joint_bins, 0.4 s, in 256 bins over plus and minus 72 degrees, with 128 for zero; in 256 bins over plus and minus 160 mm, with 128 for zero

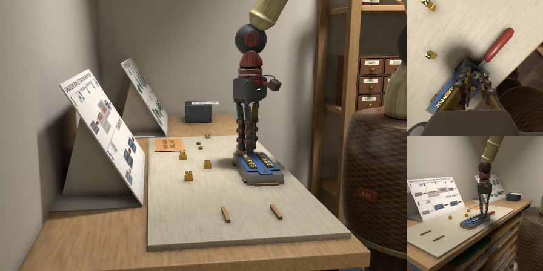R joints 33 4 40 107 1 29 38, 399 -240 906, 0 0 -100, -95 -32 0, 17. Torso joints 240. Base. Camera 1088 713 1197, -48 -85 -22, -87 50 -1

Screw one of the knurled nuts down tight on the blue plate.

128 128 128 129 129 127 211 16 128 128 128 128
